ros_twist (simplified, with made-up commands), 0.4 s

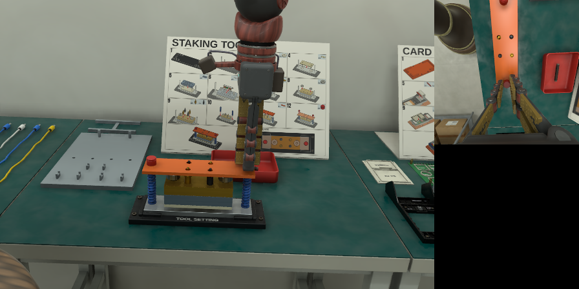R 601 -228 925, 0 0 -100, 97 22 0, 16. Camera -103 -321 1246, 90 20 -39, 23 -97 4

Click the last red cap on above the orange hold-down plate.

twist: {linear: {x: -0.002, y: -0.002, z: 0.000}, angular: {x: 0.00, y: 0.00, z: 0.00}}
gripper: {position: 0.045}
